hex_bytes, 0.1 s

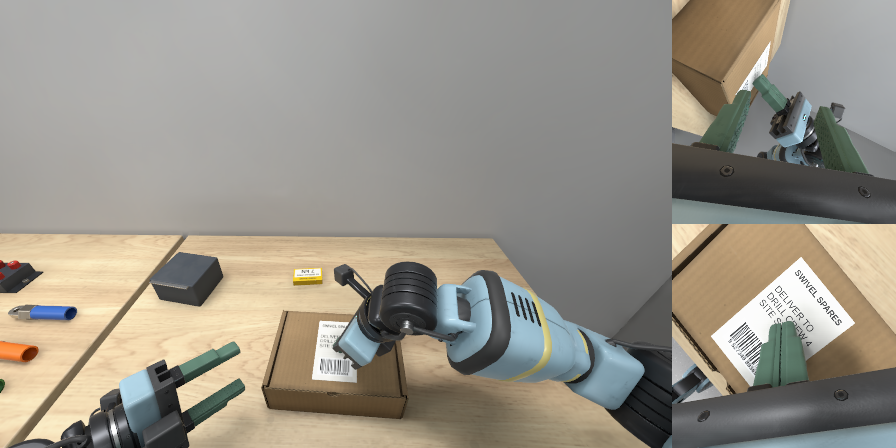R 10 455 287, -40 88 25, 52 0 85, 0. L -153 399 210, 72 19 67, 1 -96 27, 60. Base. Camera 550, 0 55 83, 100 0 0

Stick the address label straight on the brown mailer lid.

7DF79B7C8800800800F52800800800800800800738800800800
